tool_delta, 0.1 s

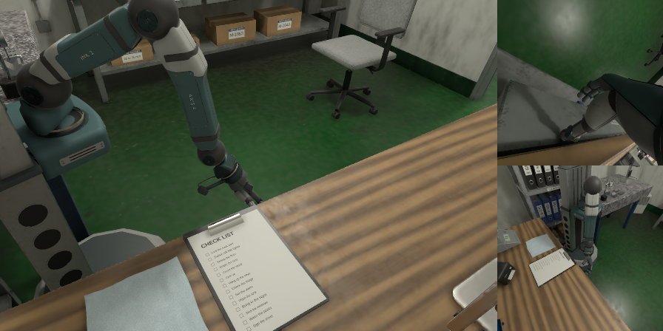R 49 742 652, 63 48 -61, 17 68 71, 72, tips 15 0 125, 21 88 126, 4 86 126. Camera 826, 1 65 76, 100 -2 0

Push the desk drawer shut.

R500504465495501494523t501471490i500501500m500503500
